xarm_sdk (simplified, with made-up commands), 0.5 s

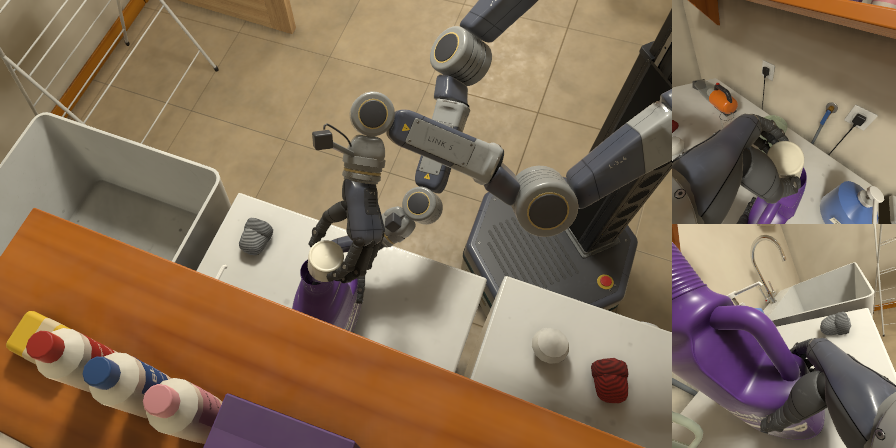R 707 111 90, 62 62 -48, 71 -70 1, 82, tips 15 -7 124, 21 90 126, 4 90 126, -12 89 122, -28 89 109. L 707 145 329, 74 11 -67, 15 -99 1, 51, tips 15 -14 124, 21 -79 125, 4 -80 126, -12 -75 122, -28 -76 109. Camera 733 517 1214, -6 -43 -90, -92 37 -11
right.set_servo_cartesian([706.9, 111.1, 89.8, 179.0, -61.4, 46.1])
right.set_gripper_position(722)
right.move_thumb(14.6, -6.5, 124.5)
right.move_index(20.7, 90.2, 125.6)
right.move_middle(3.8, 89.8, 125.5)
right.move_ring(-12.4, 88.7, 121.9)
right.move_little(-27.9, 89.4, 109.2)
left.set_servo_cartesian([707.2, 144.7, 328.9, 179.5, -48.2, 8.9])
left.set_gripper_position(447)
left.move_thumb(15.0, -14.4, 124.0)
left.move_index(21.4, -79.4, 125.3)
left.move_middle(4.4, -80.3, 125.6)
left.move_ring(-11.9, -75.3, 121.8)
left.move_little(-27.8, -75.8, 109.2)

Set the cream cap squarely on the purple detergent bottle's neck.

right.set_servo_cartesian([708.1, 110.0, 89.2, 179.9, -61.1, 44.9])
right.set_gripper_position(591)
right.move_thumb(15.6, 21.1, 127.5)
right.move_index(20.0, 70.0, 124.7)
right.move_middle(3.9, 78.9, 124.3)
right.move_ring(-12.6, 82.7, 121.4)
right.move_little(-27.9, 89.5, 109.2)
left.set_servo_cartesian([725.3, 142.2, 314.5, 176.9, -51.9, 11.0])
left.set_gripper_position(314)
left.move_thumb(15.5, -47.2, 115.2)
left.move_index(20.6, -60.9, 122.5)
left.move_middle(4.2, -68.4, 123.1)
left.move_ring(-12.2, -71.5, 120.6)
left.move_little(-27.8, -75.6, 109.2)
